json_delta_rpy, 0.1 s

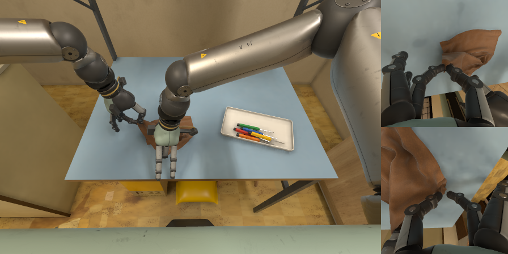R 405 98 32, -10 26 -96, -98 -20 4, 7, tips 0 -13 144, 23 101 131, 0 12 146, -23 102 129. L 501 190 77, 0 -24 -97, 0 -97 24, 0, tips 0 11 145, 23 -78 145, 0 -5 147, -23 -77 145. Base. Camera 127 1 573, 57 -1 -82, -1 -100 0

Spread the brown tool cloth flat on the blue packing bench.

{"right": {"position": {"x": 2.6, "y": 0.8, "z": 1.6}, "rotation": {"roll": 0.0, "pitch": -0.2, "yaw": 0.0}, "grip": 0.11, "thumb": {"thumb_x": 0.0, "thumb_y": -3.2, "thumb_z": -0.1}, "middle": {"middle_x": 0.0, "middle_y": 2.8, "middle_z": -0.1}}, "left": {"position": {"x": -0.9, "y": -0.1, "z": -0.4}, "rotation": {"roll": -0.3, "pitch": 0.0, "yaw": 0.0}}}
